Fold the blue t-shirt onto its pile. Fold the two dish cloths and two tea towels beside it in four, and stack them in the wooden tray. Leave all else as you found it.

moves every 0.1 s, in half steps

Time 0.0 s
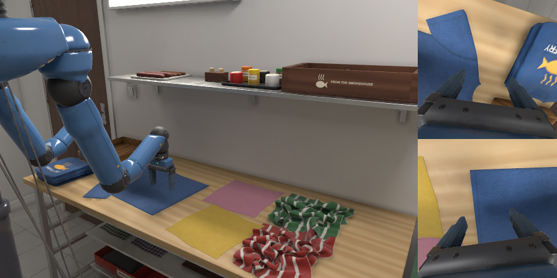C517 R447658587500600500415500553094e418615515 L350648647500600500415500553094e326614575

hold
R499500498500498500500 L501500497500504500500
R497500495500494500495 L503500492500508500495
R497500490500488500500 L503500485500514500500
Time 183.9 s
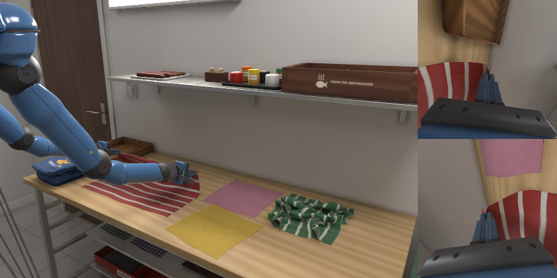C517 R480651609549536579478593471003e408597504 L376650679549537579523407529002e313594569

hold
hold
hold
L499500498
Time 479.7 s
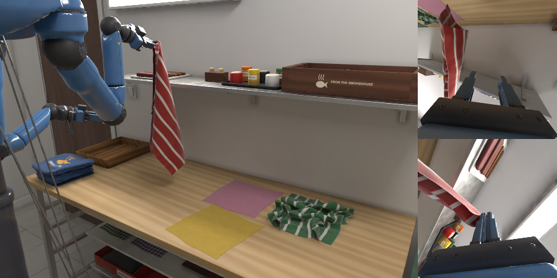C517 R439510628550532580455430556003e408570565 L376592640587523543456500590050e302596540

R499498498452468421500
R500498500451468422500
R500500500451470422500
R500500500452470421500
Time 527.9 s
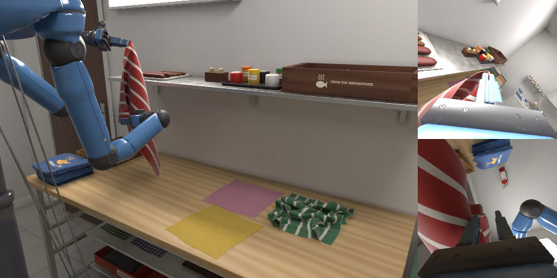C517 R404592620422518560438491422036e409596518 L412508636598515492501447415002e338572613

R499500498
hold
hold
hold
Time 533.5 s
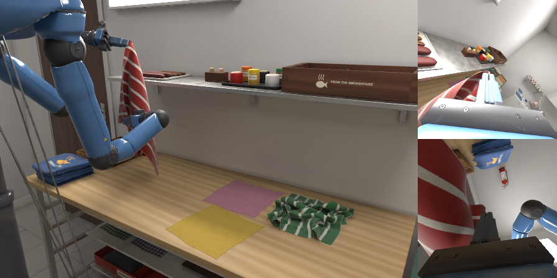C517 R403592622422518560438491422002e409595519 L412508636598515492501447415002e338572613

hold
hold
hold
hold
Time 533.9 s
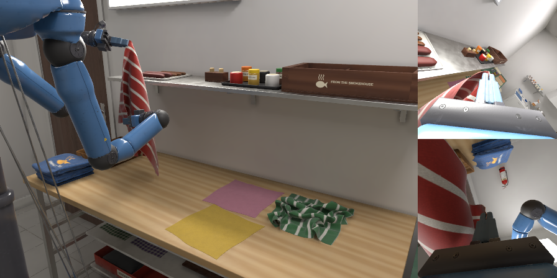C517 R403592622422518560438491422002e409595519 L412508636598515492501447415002e338572613

hold
hold
hold
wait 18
R503496496503502496500 L500500500498498501500
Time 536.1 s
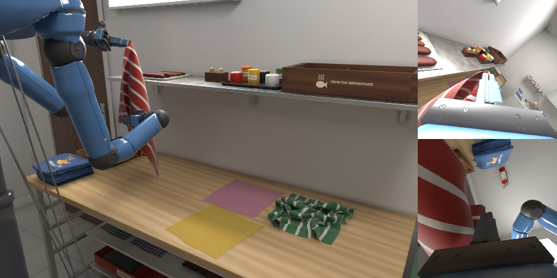C517 R403592622422518560438491422002e409595519 L412508636598515492501447415002e338572613

R508492494504504491500 L500500500496496502500
R515490490506504486500 L498498501496494500500
R519486485506506481500 L498498501496490500500
R523482484508508476500 L498500501494488501500
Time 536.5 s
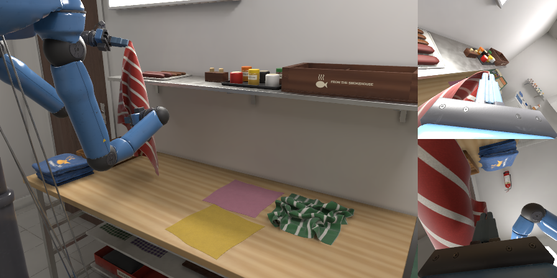C517 R406590620425522563436499423002e409596517 L412508636599516495505445417002e338573612

R527480482509510473500 L498500501492486502500
R527478482509510470500 L496500502490484503500
R527476483509510470500 L496502505489484501500
R527476483508510471500 L494502505491484500500
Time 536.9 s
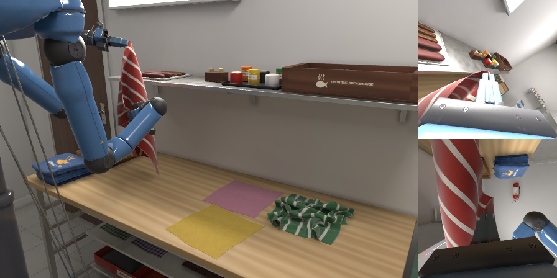C517 R413585616438534571432521430002e408597514 L411508637598518507516439423002e339573610

R526476484508510471500 L494502505490484498500
R524476485509510473500 L494502505488484499500
R524474485507510474500 L494502505488484499500
R522474486506510472500 L494502505490484498500
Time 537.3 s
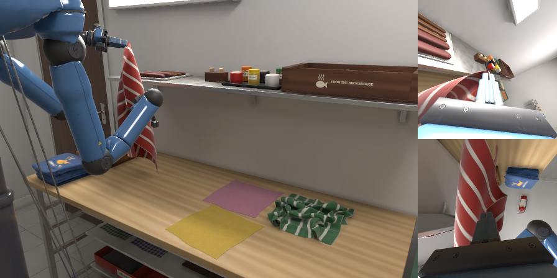C517 R418580613452542577433539437002e407597512 L410509639597518517525432431002e340575608

R523474488506510472500 L494502505488484499500
R524472490505510475500 L492502506487484498500
R525470492505510475500 L493504508487484498500
R523470492505510475500 L491504509489484497500
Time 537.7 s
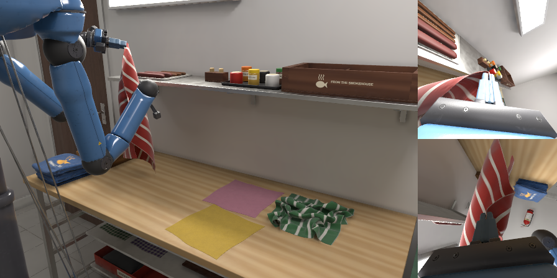C517 R424574610467547582438555444002e407597512 L408510640594519527532426441002e341576606

R524470494506510477500 L491504509489484497500
R525470496504508478500 L490504507487484496500
R526468498504510478500 L490504507487482496500
R524468499504510478500 L491504509487482496500
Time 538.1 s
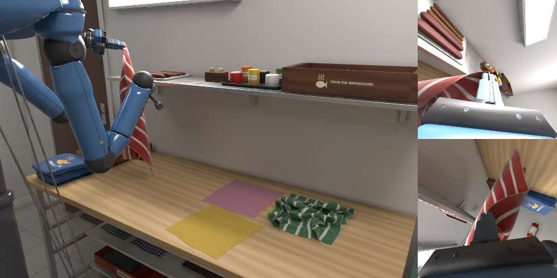C517 R429567609482549586445567450002e408596514 L406511642591519538536420452002e341577604

R524468499504510478500 L491504509487484496500
R525468501505510479500 L490506507488484495500
R525468501503510480500 L490506507488484495500
R523466501503510480500 L491506509487484496500
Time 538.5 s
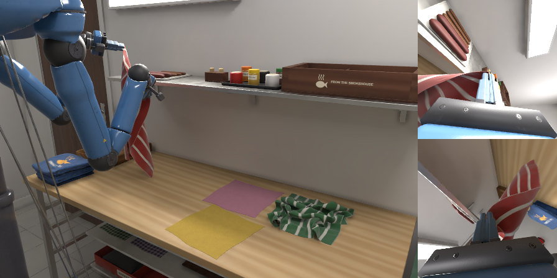C517 R434561609495548588453576456002e410596518 L404512644587519546538415463002e342578602

R523466501503510480500 L489506510486484494500
R524468503503510480500 L488506508487484493500
R522468504502510483500 L488506508487484493500
R520466503503510485500 L488506511487484493500
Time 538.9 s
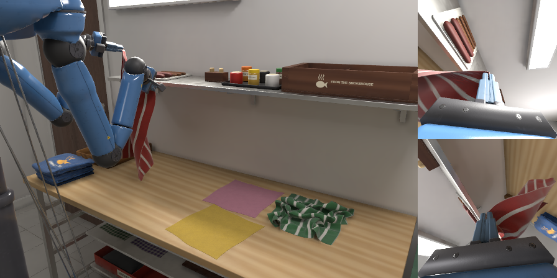C517 R440552610510545589462584461002e412594523 L402514646581521555537410479002e342579600

R520468503503512485500 L486508512487484493500
R521468505502512483500 L486510512486482494500
R522468507501510484500 L484512513486482494500
R522468507502510486500 L484514513487482493500
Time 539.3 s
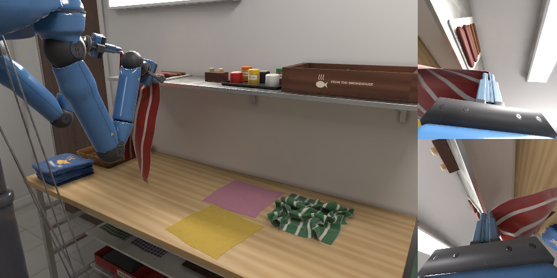C517 R445545611523542588470589466002e414592528 L399516649574523563535406493002e343580598

R520468508502510487500 L484514513487482493500
R519466506502510487500 L482514514487482493500
R518464504502512487500 L481514515487480493500
R518464504502512487500 L479516516487480493500
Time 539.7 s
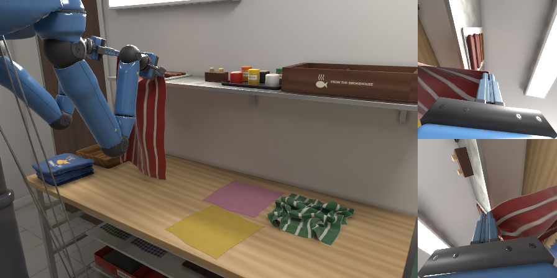C517 R450538612534538586476592469002e416589534 L395519652566526571529405507002e342582596

R517464507501510488500 L479516516487480493500
R518466509501510488500 L481518516487480493500
R517468511501512488500 L481518516488480495500
R514470511500510491500 L482514514490484494500
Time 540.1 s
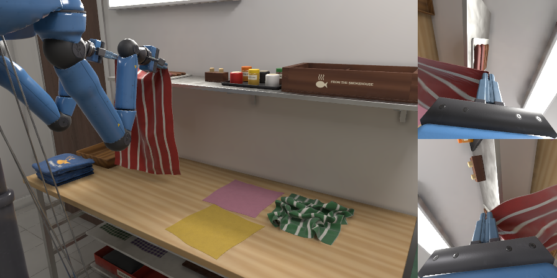C517 R454530614544534583482594471002e417586541 L390524656556530577522405520002e342583594

R513474507499508494500 L485512510493486495500
R509482504500506496500 L487508509494488497500
R506486503501504497500 L492506506495492498500
hold
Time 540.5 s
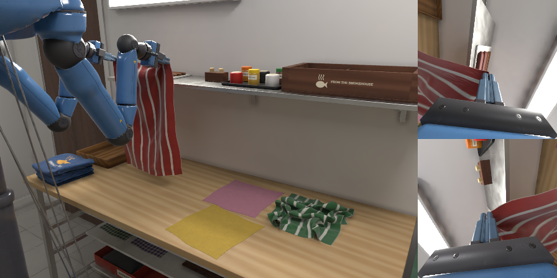C517 R456526616549532581484595472002e417583546 L388526658551532580518405526002e342583593

hold
hold
hold
hold
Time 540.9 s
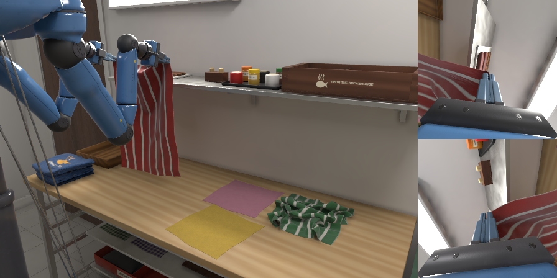C517 R456526616550532581484595472002e417583546 L388526658550532580518405527002e342583593

hold
hold
hold
hold
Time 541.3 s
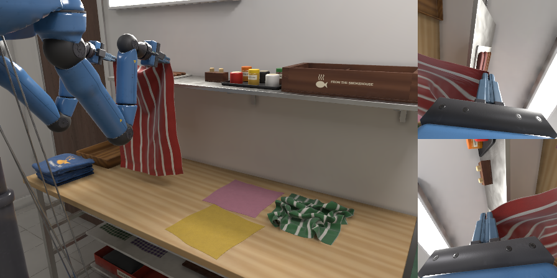C517 R456526616550532581484595472002e417583546 L388526658550532580518405527002e342583593

B494500500
B482500500
B468500500
L490492485 B455499500
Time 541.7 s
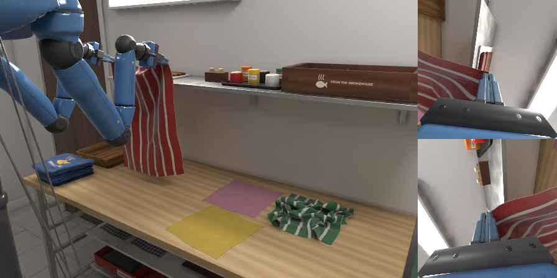C517 R454527612549533580484594471002e414583540 L385527655550533580518406528002e338583587

B446499500
B442500501
B442500501
B446499500
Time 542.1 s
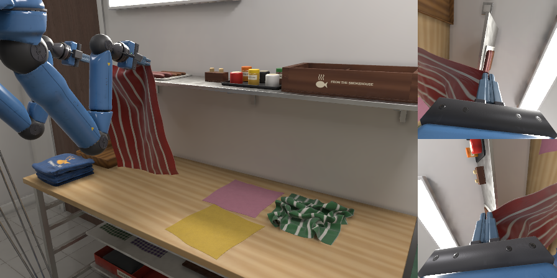C517 R438525587549532581484595472002e400583519 L370525629550532581517405526002e324583566

B454499500
B465500500
B479500500
B492500500
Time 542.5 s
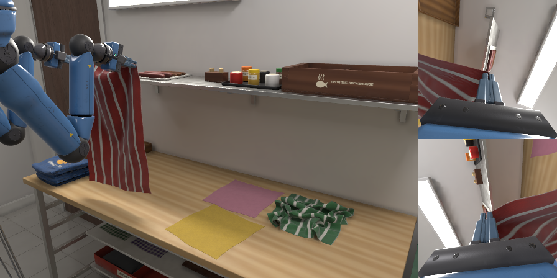C517 R429525573550532581484595472002e392583504 L361525615550532581517405527002e316583552

hold
hold
hold
hold
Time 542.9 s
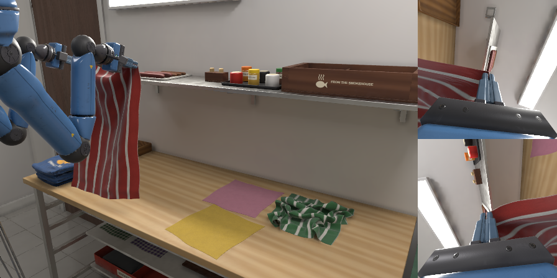C517 R431526576549533581484595472002e392583505 L362526618550532580518405527002e316583552

hold
hold
hold
hold
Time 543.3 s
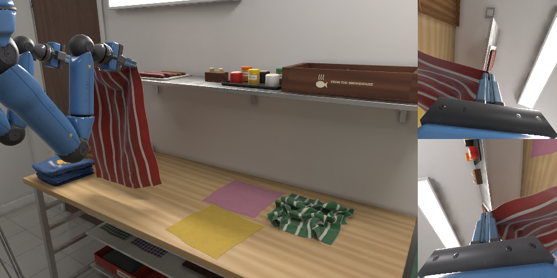C517 R430525574549532581484595472002e392583504 L361526616550532581517405527002e316583552

hold
hold
hold
hold
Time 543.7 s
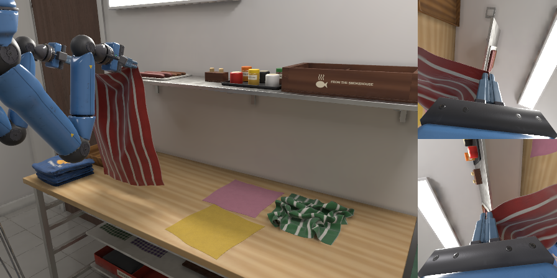C517 R430526575549532581484595472002e392583504 L362526617550532580518405527002e316583552

hold
hold
hold
hold
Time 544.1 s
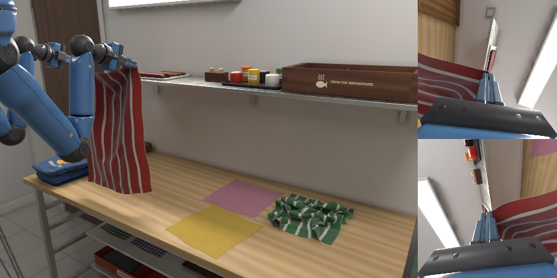C517 R430526574549532581484595472002e392583504 L361526616550532581517405527002e316583552

hold
hold
hold
R499502494 L495500496
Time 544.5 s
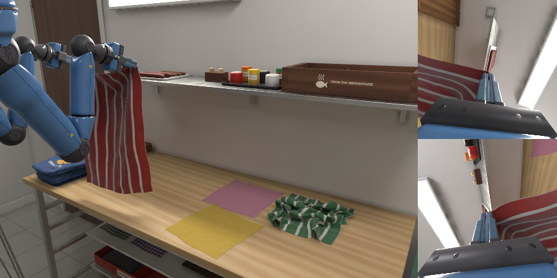C517 R430526575549532581484595472002e392583504 L362526617550532581518405527002e316583552

R498504492 L493504495
R499508489 L493510495
R500514487 L490514494
R500518487 L489516492
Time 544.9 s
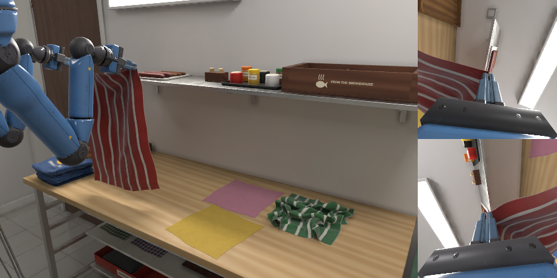C517 R430528572549532581484595472002e391585501 L360528615550532581518405527002e313585550

R500520487 L489520492
R501522488 L491524496
R500524491 L492526497
R500526496 L497524499
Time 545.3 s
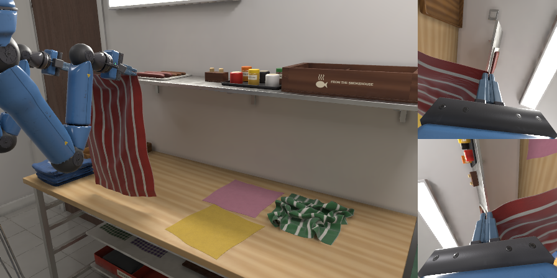C517 R430532570549532581484595472002e389588495 L358533614550532581517405527002e308589545

R502526499 L500526500
R505528504 L502530504
R506530508 L504530507
R508530512 L508528512
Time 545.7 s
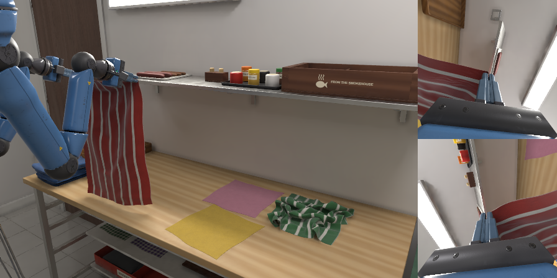C517 R431540571549532581484595472002e387591489 L358540615550532581518405527002e304592540

R511526517498500501500 L511526517498500501500
R516524528 L516524528
R522524538498500501500 L522524538496500502500
R527526543496500502500 L525526544
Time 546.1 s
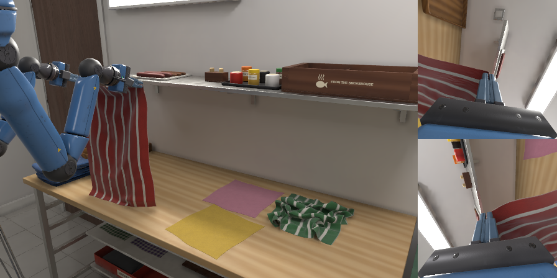C517 R434545577549534580483594471002e387592489 L362546621550534580519406529002e303592541

R527528544 L527528544498500501500
R527532543498500501500 L527534543498500501500
R526536541 L526536541498500501500
R526538541 L526538541
